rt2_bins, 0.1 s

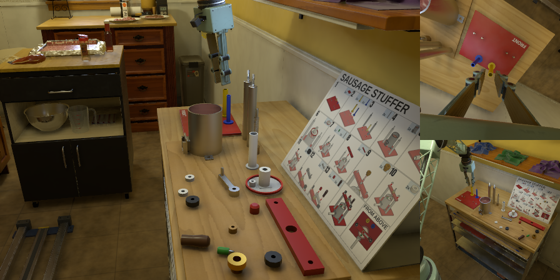R 906 345 1030, 15 0 -99, -34 94 -5, 32. Base. Camera 656 -946 1378, 14 90 -41, 99 -16 -1

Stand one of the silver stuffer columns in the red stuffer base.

0 120 120 135 114 130 153 189 128 128 128
